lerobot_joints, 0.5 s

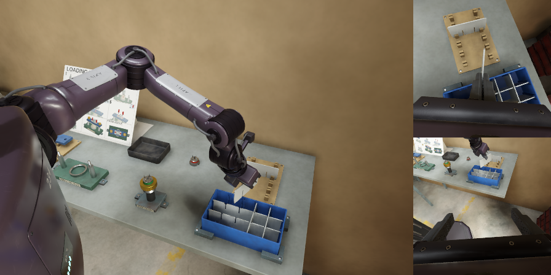R joints 37 126 -53 127 -13 55 -113, 363 -300 317, 26 78 -57, 95 -32 0, 110. L joints 97 38 -111 100 -70 -30 -5, 580 214 137, 49 22 -84, 42 -91 0, 1. Torso joints 811. Base. Camera 243 -303 735, 30 76 -58, 93 -37 0
{"right_j1.pos": 37.2, "right_j2.pos": 126.5, "right_j3.pos": -52.7, "right_j4.pos": 127.3, "right_j5.pos": -13.0, "right_j6.pos": 55.1, "right_j7.pos": -112.8, "right_grip.pos": 100, "left_j1.pos": 96.8, "left_j2.pos": 38.3, "left_j3.pos": -110.9, "left_j4.pos": 99.7, "left_j5.pos": -69.6, "left_j6.pos": -30.0, "left_j7.pos": -5.4, "left_grip.pos": 1, "t1.pos": 810.8, "forward.pos": 0.0, "left.pos": 0.0, "turn_left.pos": 0.0}

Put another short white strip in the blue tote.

{"right_j1.pos": 37.1, "right_j2.pos": 126.4, "right_j3.pos": -52.8, "right_j4.pos": 127.4, "right_j5.pos": -12.9, "right_j6.pos": 55.0, "right_j7.pos": -112.9, "right_grip.pos": 100, "left_j1.pos": 99.9, "left_j2.pos": 23.1, "left_j3.pos": -116.2, "left_j4.pos": 98.0, "left_j5.pos": -82.1, "left_j6.pos": -22.9, "left_j7.pos": 29.8, "left_grip.pos": 0, "t1.pos": 811.9, "forward.pos": 0.0, "left.pos": -0.1, "turn_left.pos": 0.0}
